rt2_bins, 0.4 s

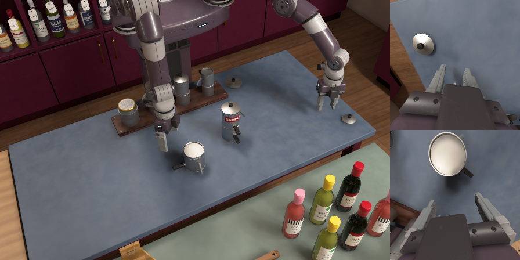R 439 -216 935, 0 0 -100, 72 -70 0, 94. L 527 426 879, 1 0 -100, -34 -94 0, 44. Base. Camera 1356 -490 1972, -64 26 -73, 43 90 -5

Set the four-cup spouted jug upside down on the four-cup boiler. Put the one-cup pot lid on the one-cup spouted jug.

0 128 129 128 128 128 128 0 128 129 128 128 128 128 135 173 176 128
